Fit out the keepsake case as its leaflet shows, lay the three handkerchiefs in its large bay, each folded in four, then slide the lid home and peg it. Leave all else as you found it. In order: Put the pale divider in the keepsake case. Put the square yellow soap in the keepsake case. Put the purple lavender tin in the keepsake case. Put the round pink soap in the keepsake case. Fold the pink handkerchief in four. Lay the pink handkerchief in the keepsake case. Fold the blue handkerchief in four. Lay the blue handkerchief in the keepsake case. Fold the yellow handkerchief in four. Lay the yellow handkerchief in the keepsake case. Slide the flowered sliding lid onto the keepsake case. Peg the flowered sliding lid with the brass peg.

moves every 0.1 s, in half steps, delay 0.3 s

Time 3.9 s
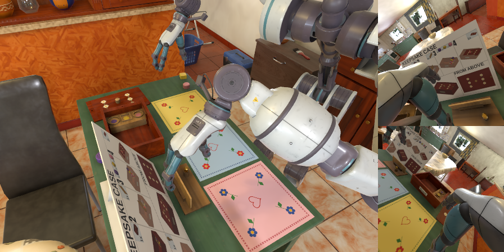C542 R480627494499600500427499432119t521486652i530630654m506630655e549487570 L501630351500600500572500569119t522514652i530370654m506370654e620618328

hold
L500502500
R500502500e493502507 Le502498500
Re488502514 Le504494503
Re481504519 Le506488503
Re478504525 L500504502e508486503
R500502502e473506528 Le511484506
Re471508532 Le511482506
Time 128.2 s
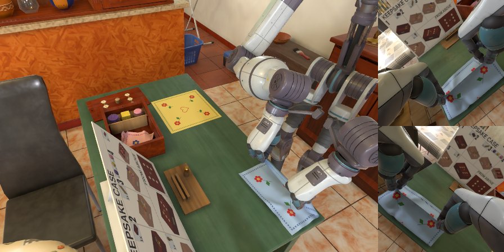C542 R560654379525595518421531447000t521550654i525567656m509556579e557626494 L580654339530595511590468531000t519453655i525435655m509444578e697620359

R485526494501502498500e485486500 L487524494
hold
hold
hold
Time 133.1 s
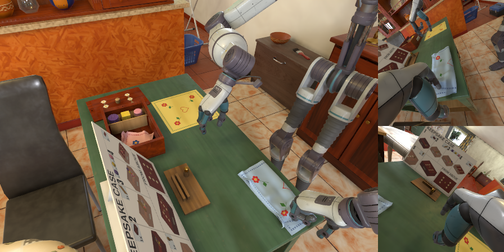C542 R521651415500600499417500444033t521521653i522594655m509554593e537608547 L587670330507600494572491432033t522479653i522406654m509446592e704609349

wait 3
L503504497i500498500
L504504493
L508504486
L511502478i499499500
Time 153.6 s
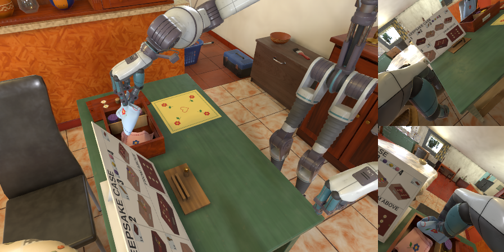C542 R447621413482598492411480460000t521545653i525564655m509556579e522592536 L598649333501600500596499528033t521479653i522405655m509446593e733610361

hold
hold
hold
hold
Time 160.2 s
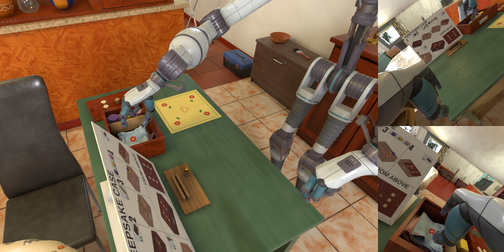C542 R451646416481598491411479460033t521521653i521594655m509555593e529601540 L592650345501600500596499529033t521479653i522405655m509446593e728616365

R574500613505494491500 L444506623501500498500
R572502617502494494500 L441506625501498498500
R571504614502494494500e528454627 L440506622501498496500
R569504614504494493500 L442508623
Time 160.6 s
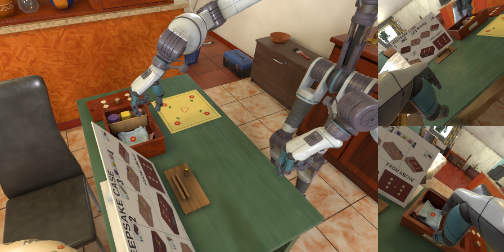C542 R463641429500600500410500457033t521521653i521594655m509555593e527594550 L580652369503600501595497529033t521479653i522405655m509446593e714627373

R569504614504494493500 L442506621501500498500
R571506614502492494500 L442508621501500498500
R571504616502492494500 L442506621501500498500
R572504617502494494500 L442506623501500498500
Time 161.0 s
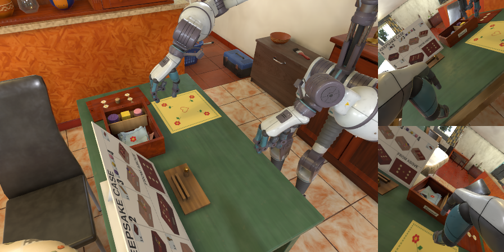C542 R477641451502600501412503453033t521521653i521594655m509555593e532586575 L569653394505600502595495531033t521479653i522405655m509446593e698637385

R571504614502494494500 L444506623501500496500e418512553
R571508614502494492500 L442508621e414502531
R570510612502494492500 L441506618501498498500e416500538
R564530602502494494500 L443512619e423504565
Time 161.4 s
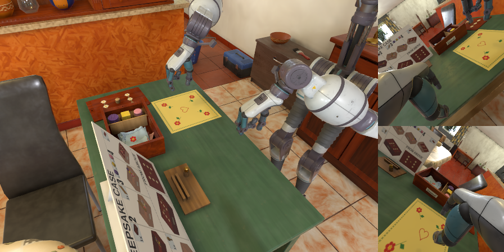C542 R491642474505600503414506449033t521521653i521594655m509555593e540569598 L557655418506600502595493531033t521479653i522405655m509446593e681643400

R554556588501496496500 L442510621502500499500e427504579
R543580569502496494500 L449522610501500498500e442502573
R528590548 L456538594e459502561
R516576525 L467544565
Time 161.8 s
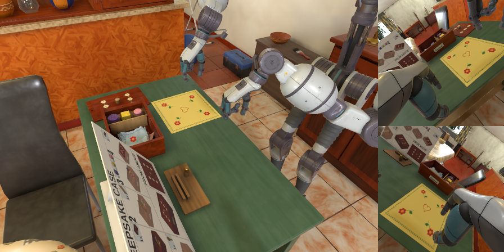C542 R505645496507600505416508446033t521521653i521594655m509555593e545541612 L545656442508600503594491532033t521479653i522405655m509446593e664644409

R510556515 L480536542502500501500
R507528506 L490518520
R503512503 L498508508
hold
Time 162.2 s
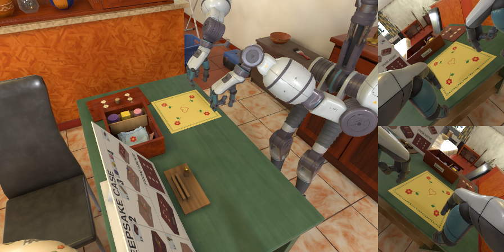C542 R511661507509599506418511444033t521521653i521594655m509555593e547539613 L536663462510599503594489532033t521479653i522405655m509446593e655644422

hold
hold
hold
hold
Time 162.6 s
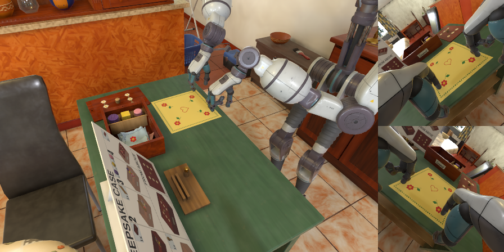C542 R512665508509599506418511444033t521521653i521594655m509555593e547542613 L535665465510599504594490532033t521479653i522405655m509446593e654644424

hold
R501500498e505510504
Re507512504
hold
Re508510507
hold
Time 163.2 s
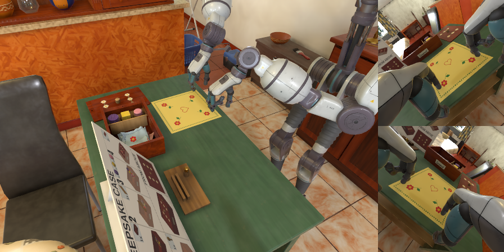C542 R512665508509599505418510444033t521521653i521594655m509555593e547542613 L535665464510599504594490532033t521479653i522405655m509446593e654644424

R502500499500498500500e512516508
Re514518508
Re516520509
Re518522509
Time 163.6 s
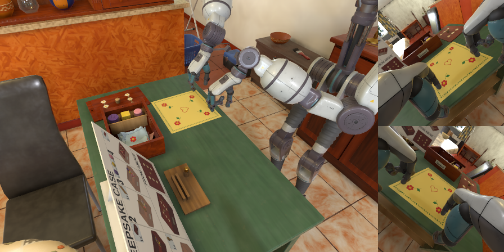C542 R512665508509599506418511444033t521521653i521594655m509555593e549545615 L535665464510599504594490532033t521479653i522405655m509446593e654644424

R502504499e524534511
R499500498e527534514
Re532540513
Re536546512
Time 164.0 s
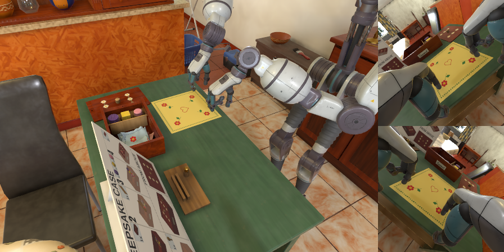C542 R512665508509599506418511444033t521521653i521594655m509555593e552548616 L535665464510599504594490532033t521479653i522405655m509446593e654644424

R501500498e544554515
Re547560511
R499500498e551562513
R498500499e552566507
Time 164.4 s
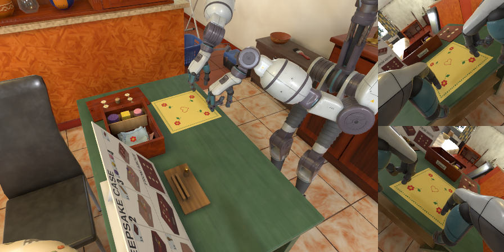C542 R512665508509599506418511444033t521521653i521594655m509555593e558556619 L535665464510599504594490532033t521479653i522405655m509446593e654644424

R498500499499500502500e555568503
Re556568500
Re559570498
R499498498e557572491
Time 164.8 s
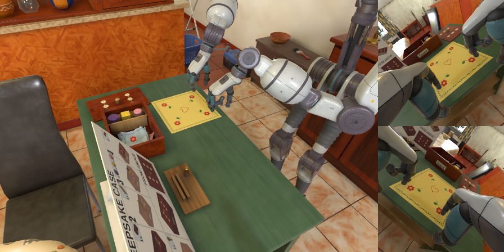C542 R512665508510599506418511444033t521521653i521594655m509555593e568568621 L535666465510599504594490532033t521479653i522405655m509446593e654644424

Re542554491
hold
R500500500
hold
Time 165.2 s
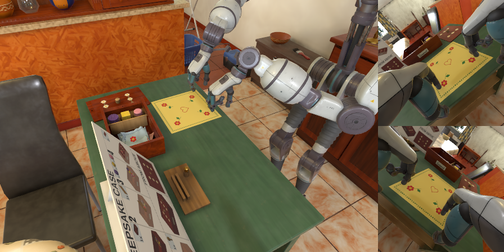C542 R512665508509599506418511444033t521521653i521594655m509555593e581584620 L535666465510599504594490532033t521479653i522405655m509446593e654644424

hold
hold
R498510506 L500510500
R497522510499502502500 L499522502
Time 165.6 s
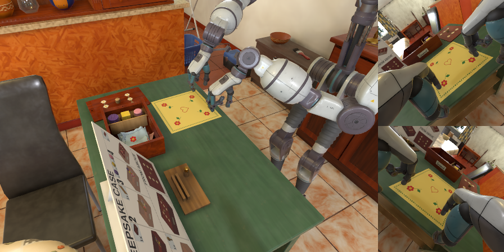C542 R512665508509599506418511444033t521521653i521594655m509555593e581585620 L535665464510599504594490532033t521479653i522405655m509446593e654644424

R497528510 L499528502
R499524504 L499522502
R499514502 L500514500
hold
hold
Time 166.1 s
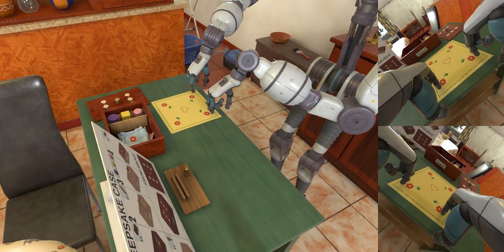C542 R512669509509599505417510445033t521521653i521594655m509555593e583586619 L535669465510599504594490532033t521479653i522405655m509446593e655644424

hold
hold
R498502499
L502504501
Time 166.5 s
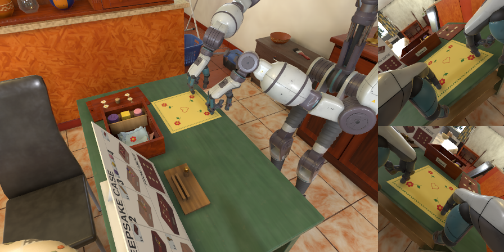C542 R512670509508600505417510445033t521521653i521594655m509555593e584587619 L535670465509600504594491532033t521479653i522406655m509446593e656644424

Ri500501500 Li499499500
R502504501
R507504504 L508504502
R515502506 L513504506
R526504512 L524504511
R535504516 L533504516
R540504520i500498500 L539504517
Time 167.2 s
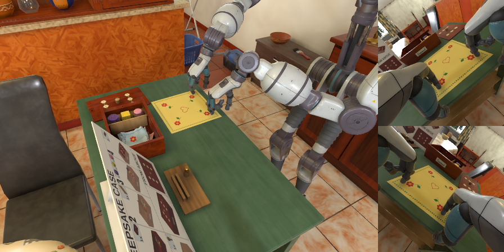C542 R512670510508600505417509445034t521521653i521596654m509555593e584587619 L535670465509600504594491532034t521479653i521404655m509446593e656645425

R540504520 L536504519i500503500
R530502517 L531504515
R521504512i500497500 L520504510
R510504507 L511504505i500503499
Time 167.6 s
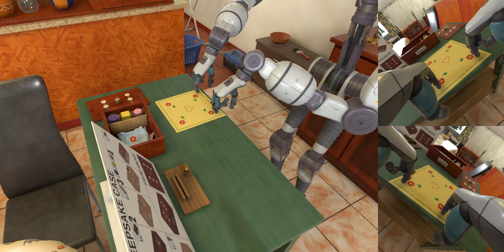C542 R520670513507600505417509445034t521521653i521596654m509555593e592586623 L542670468508600504594491532034t521479653i521403655m509446593e662646426

hold
hold
hold
R501508498486502521500t500502500i500497500e570528502 L500508500491500523500t500499500
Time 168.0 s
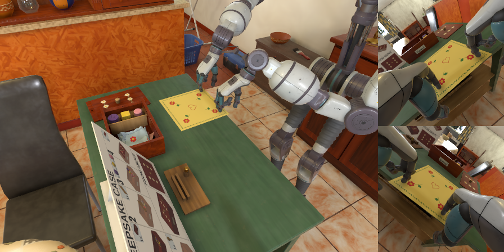C542 R522670515508600505417509445033t521521653i521595655m509555593e594585624 L545670470509600504594491532033t521479653i521406654m509446593e664647426

R499514496473502542500t500505500i501495500e629546502 L498512501484498547500t500495500i500504501
R507514498467500551500i501495500e664562487 L503516505481500559500
R506512495467500549500t500504500i501496500e670572468 L503514505481500557500t500496500i500503501
R502514494469500543500t500504500i500496500 L497516503483500551500t500496500i501505500
R498516493472500540500t500504500i500496500 L494516505485500546500i501506500
